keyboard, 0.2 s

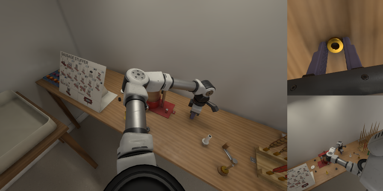R 306 604 432, 1 100 0, -50 0 -87, 28. Base. Camera 617, 0 70 71, 100 0 0

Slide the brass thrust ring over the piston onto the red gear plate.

> x28
